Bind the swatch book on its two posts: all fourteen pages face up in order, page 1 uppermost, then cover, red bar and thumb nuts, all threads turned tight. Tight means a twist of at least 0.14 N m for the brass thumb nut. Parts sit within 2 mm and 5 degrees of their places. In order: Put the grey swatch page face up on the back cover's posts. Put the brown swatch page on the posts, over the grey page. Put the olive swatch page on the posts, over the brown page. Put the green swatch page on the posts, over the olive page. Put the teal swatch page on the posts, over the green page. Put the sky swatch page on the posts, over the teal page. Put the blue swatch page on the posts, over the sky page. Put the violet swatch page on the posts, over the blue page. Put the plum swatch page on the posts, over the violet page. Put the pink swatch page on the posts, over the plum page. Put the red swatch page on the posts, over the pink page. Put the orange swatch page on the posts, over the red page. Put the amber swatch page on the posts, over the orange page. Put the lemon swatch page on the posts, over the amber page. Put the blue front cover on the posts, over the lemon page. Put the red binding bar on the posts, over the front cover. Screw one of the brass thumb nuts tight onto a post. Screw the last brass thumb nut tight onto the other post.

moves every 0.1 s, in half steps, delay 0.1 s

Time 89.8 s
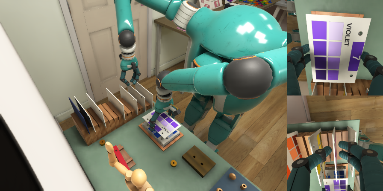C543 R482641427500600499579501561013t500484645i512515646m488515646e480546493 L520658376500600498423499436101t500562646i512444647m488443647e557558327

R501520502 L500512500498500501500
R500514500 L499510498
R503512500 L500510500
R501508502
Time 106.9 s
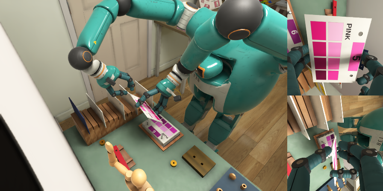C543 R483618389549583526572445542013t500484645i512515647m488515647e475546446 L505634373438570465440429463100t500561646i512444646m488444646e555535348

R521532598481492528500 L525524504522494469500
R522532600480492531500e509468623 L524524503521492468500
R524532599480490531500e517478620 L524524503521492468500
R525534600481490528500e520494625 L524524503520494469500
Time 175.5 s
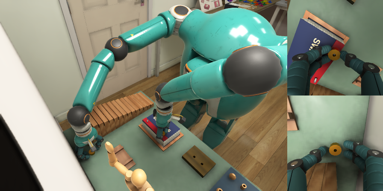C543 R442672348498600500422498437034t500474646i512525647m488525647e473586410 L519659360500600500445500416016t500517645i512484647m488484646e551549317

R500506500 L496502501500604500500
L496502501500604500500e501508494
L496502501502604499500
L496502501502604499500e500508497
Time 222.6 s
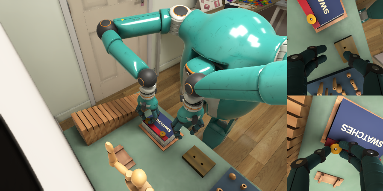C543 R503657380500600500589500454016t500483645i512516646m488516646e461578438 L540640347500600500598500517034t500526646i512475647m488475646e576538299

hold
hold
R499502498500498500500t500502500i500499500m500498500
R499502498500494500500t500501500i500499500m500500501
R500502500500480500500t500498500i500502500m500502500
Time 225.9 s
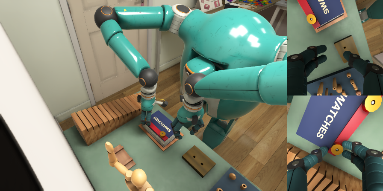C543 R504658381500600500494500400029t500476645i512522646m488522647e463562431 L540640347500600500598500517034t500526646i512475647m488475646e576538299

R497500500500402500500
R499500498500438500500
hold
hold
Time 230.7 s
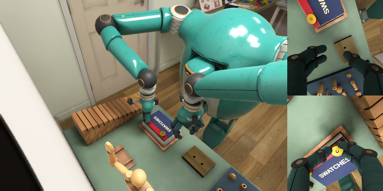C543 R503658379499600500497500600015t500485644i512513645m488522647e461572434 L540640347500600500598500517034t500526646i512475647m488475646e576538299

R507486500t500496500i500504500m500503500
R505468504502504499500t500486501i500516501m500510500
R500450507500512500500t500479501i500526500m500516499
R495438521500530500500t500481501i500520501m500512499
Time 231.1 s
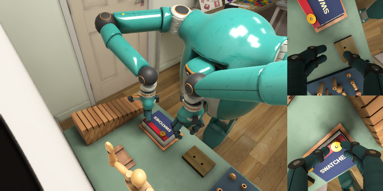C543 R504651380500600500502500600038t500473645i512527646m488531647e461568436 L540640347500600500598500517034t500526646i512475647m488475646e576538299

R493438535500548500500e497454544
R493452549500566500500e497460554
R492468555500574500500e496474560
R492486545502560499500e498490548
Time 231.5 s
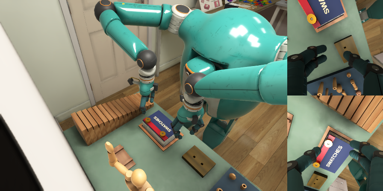C543 R502641388500600500539500592059t500462645i512538646m488538646e461561444 L540640347500600500598500517034t500526646i512475647m488475646e576538299

R494496529502540499500e499494530
R498500514500522500500
hold
hold
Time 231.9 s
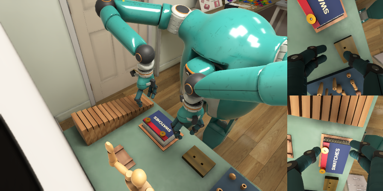C543 R502640394500600500562500578059t500461645i512538646m488538646e460559452 L540640347500600500598500517034t500526646i512475647m488475646e576538299

hold
hold
hold
hold
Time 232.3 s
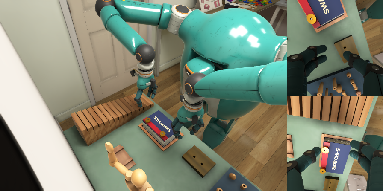C543 R501640394500600500562500578059t500461645i512538646m488538646e460559452 L540640347500600500598500517034t500526646i512475647m488475646e576538299

hold
hold
hold
hold
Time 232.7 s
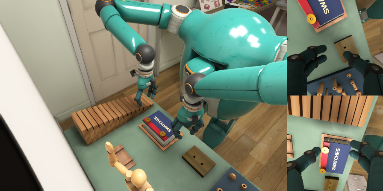C543 R501640394500600500562500578059t500461645i512538646m488538646e460559452 L540640347500600500598500517034t500526646i512475647m488475646e576538299

done
